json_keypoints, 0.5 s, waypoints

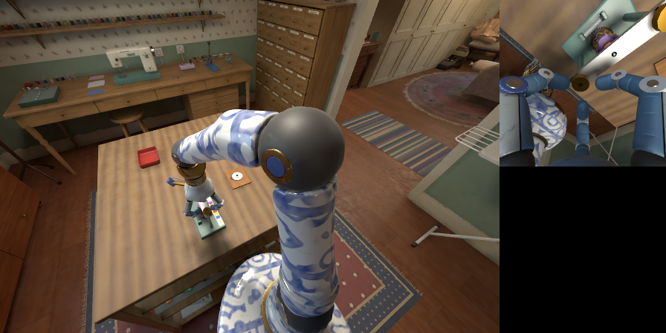R 397 177 158, 0 -1 -100, 53 -85 0, 37, tips 0 -27 133, 23 13 132, -23 13 132. Base. Camera 17 129 720, 67 -19 -72, -28 -96 0
{"arm": {"points": [397.0, 177.9, 278.2, 381.5, 201.1, 158.1, 411.8, 152.9, 158.4], "thumb": [0.0, -26.9, 132.7], "index": [22.8, 13.1, 132.4], "middle": [-22.7, 13.0, 132.4]}, "base": [0.0, 0.0, 0.000]}

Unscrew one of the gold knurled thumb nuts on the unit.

{"arm": {"points": [392.6, 174.9, 254.8, 376.7, 198.3, 134.7, 407.4, 149.6, 134.9], "thumb": [0.0, -26.7, 132.8], "index": [23.0, 13.1, 132.5], "middle": [-23.0, 13.1, 132.5]}, "base": [-0.1, 0.1, 0.000]}
